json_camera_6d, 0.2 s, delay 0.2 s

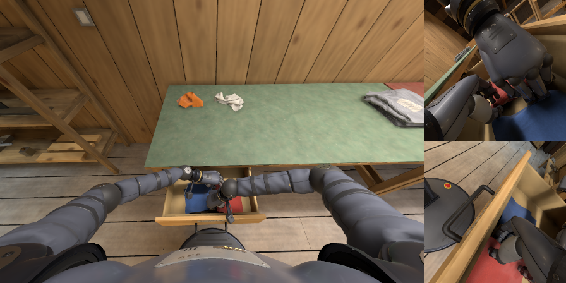R 34 331 717, 31 58 75, -95 21 23, 12, tips 15 33 124, 21 59 125, 4 61 125, -12 61 121, -27 60 109. L 29 249 781, 30 58 76, -95 20 22, 14, tips 15 -32 124, 21 -63 125, 4 -59 125, -12 -59 122, -28 -62 109. Base. Head 0 52. Camera 1453, 0 -62 -79
{"right": {"position": [0.034, 0.331, 0.717], "rotation": [0.022, 0.787, -0.616, -0.951, 0.206, 0.229], "gripper": 0.012, "thumb": [0.015, 0.033, 0.124], "index": [0.021, 0.059, 0.125], "middle": [0.004, 0.061, 0.125], "ring": [-0.012, 0.061, 0.121], "little": [-0.027, 0.060, 0.109]}, "left": {"position": [0.029, 0.249, 0.781], "rotation": [0.025, 0.790, -0.612, -0.953, 0.205, 0.225], "gripper": 0.014, "thumb": [0.015, -0.032, 0.124], "index": [0.021, -0.063, 0.125], "middle": [0.004, -0.059, 0.125], "ring": [-0.012, -0.059, 0.122], "little": [-0.028, -0.062, 0.109]}, "base": [0.000, 0.000, 0.000], "head": [0.000, 0.907]}

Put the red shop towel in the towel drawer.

{"right": {"position": [0.031, 0.332, 0.718], "rotation": [0.022, 0.787, -0.616, -0.951, 0.206, 0.229], "gripper": 0.000, "thumb": [0.015, 0.040, 0.124], "index": [0.021, 0.052, 0.126], "middle": [0.004, 0.054, 0.125], "ring": [-0.012, 0.055, 0.121], "little": [-0.028, 0.051, 0.109]}, "left": {"position": [0.026, 0.250, 0.782], "rotation": [0.026, 0.790, -0.613, -0.953, 0.205, 0.224], "gripper": 0.002, "thumb": [0.015, -0.038, 0.124], "index": [0.021, -0.056, 0.125], "middle": [0.004, -0.051, 0.125], "ring": [-0.012, -0.051, 0.122], "little": [-0.028, -0.055, 0.109]}, "base": [0.000, 0.000, 0.000], "head": [0.000, 0.907]}
